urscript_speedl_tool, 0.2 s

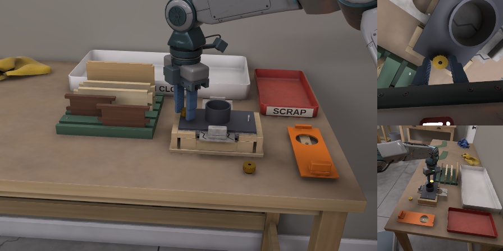R 1 420 861, 0 100 1, 57 1 -82, 34. Camera 496, 1 47 88, 100 -2 0

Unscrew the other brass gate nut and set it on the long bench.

speedl(in_tool([0.003, -0.001, -0.001, -0.01, 0.01, 2.26]), a=5)
rq_move(176)
